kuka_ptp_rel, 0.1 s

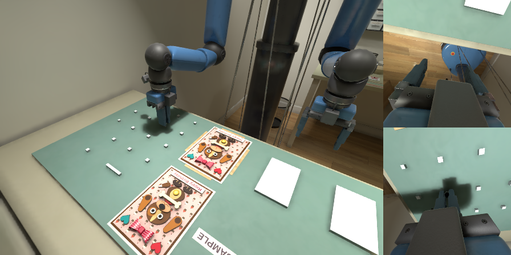R joints 9 -3 110 0 -107 -91, 408 -266 37, -1 0 -100, 99 -14 -1, 11. L joints 0 -24 130 0 -106 -9, 283 216 54, 0 0 -100, -15 -99 0, 94. Torso joints 755. Base. Camera 866 81 423, -72 -37 -59, -47 89 1

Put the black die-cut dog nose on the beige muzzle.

R: PTP_REL {A1 -2.61, A2 0.30, A3 0.39, A4 0.01, A5 -0.69, A6 2.62}
R: GRIP(8.1)
